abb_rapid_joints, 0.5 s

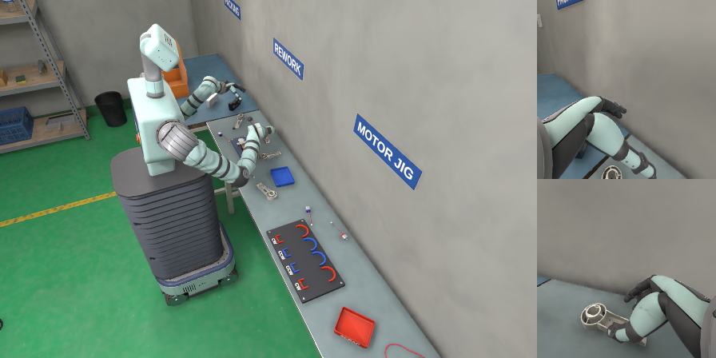R joints 44 11 -46 83 29 -54 96, 535 111 43, 4 70 -71, 100 -6 0, 29, tips 12 11 104, 13 68 105, 5 37 62. L joints 8 20 10 131 32 -89 109, 492 329 161, 68 -40 -61, -51 -86 0, 81, tips 13 10 103, 18 -89 104, 3 -90 105. Torso joints 252. Base. Camera -24 -1186 1080, 29 65 -70, 91 -41 0
T_ROB_R: MoveAbsJ [44.0,10.6,-45.6,82.7,29.4,-53.9,96.1], vmax, fine, tool0;
T_ROB_R: g_MoveTo 28.7;
T_ROB_R: Set_thumb [12.3,10.9,104.4];
T_ROB_R: Set_index [12.7,67.7,105.0];
T_ROB_R: Set_middle [5.3,36.7,62.4];
T_ROB_L: MoveAbsJ [8.3,20.0,10.0,130.7,31.7,-88.9,108.7], vmax, fine, tool0;
T_ROB_L: g_MoveTo 80.6;
T_ROB_L: Set_thumb [12.7,10.3,103.3];
T_ROB_L: Set_index [17.8,-89.0,104.3];
T_ROB_L: Set_middle [3.4,-89.5,105.2];
Set_torso [251.9];
Set_base [0.0,0.0,0.0];

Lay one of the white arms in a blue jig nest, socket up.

T_ROB_R: MoveAbsJ [44.2,5.6,-47.0,73.4,23.6,-46.8,95.1], vmax, fine, tool0;
T_ROB_R: g_MoveTo 29.0;
T_ROB_R: Set_thumb [12.4,10.6,104.4];
T_ROB_R: Set_index [12.7,67.9,105.0];
T_ROB_R: Set_middle [5.3,36.7,61.6];
T_ROB_L: Set_thumb [12.7,10.2,103.3];
T_ROB_L: Set_middle [3.4,-89.4,105.3];
